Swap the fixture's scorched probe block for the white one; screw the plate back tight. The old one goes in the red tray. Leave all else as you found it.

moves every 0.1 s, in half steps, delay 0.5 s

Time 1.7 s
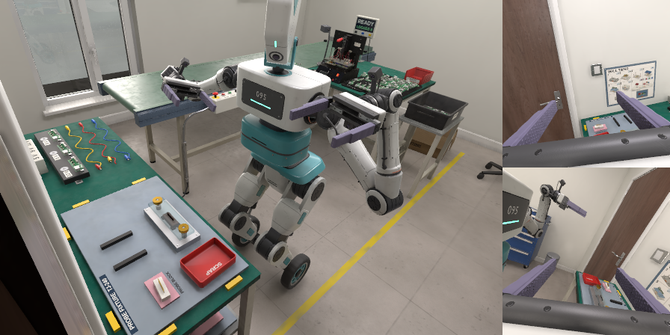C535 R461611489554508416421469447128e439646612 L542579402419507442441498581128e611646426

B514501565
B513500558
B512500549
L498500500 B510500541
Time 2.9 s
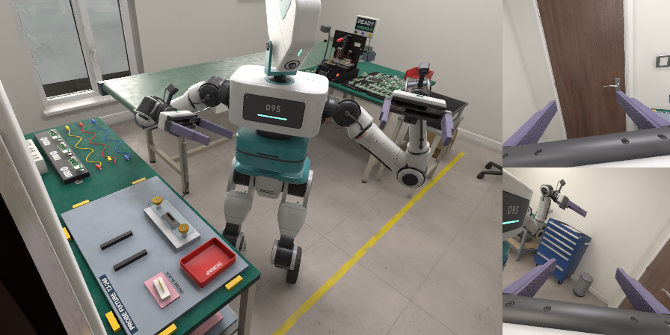C535 R486611440589508454459469415128e405646532 L600579405459507409409498541128e649646462

E499500
E485499
E458498
E425496
E395495
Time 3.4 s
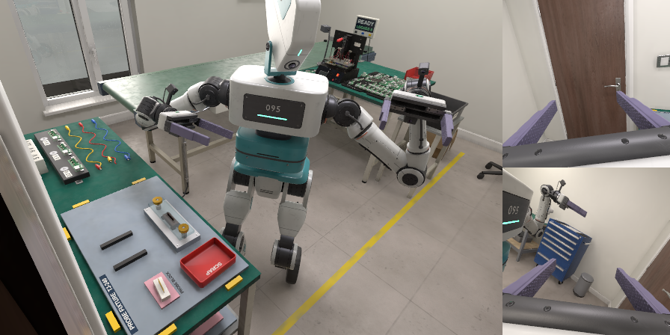C535 R486611440589508454459469415128e405646531 L600579405459507409409498541128e649646463

E374494
E367494
E374494
E396495
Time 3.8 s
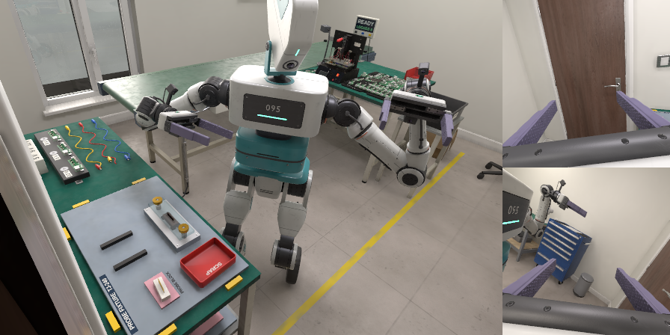C535 R486611440589508454459469415128e405646531 L600579405459507409409498541128e649646463

E429496
hold
hold
hold
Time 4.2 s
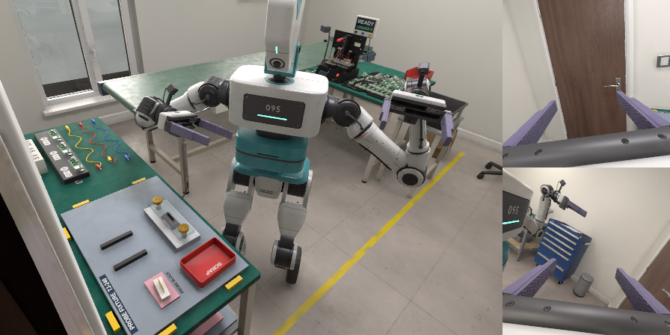C535 R486611440589508454459469415128e405646531 L600579405459507409409498541128e649646463

hold
hold
hold
hold
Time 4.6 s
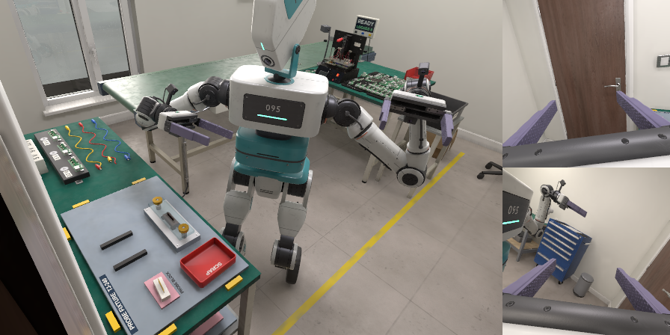C535 R486611440589508454459469415128e405646531 L600579405459507409409498541128e649646463

R495514486533504497460
R491528474562508496460
R489530476560510497460
R491524482550510497500
R494520482546510498460
R493520480546514498460e485438484
